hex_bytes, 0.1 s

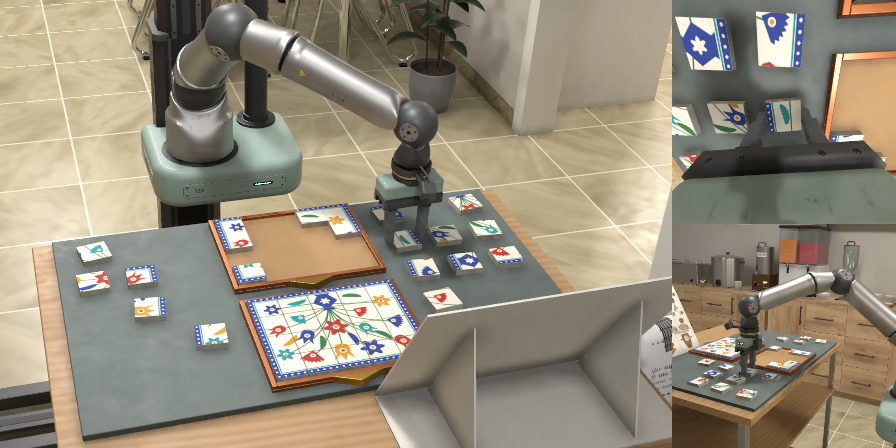R 170 1037 1597, 0 100 0, -94 0 -34, 48. Base. Camera 1069, 2 54 84, 100 -5 0

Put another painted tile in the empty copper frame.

7F58187B07FE7FF7D6A75800800800
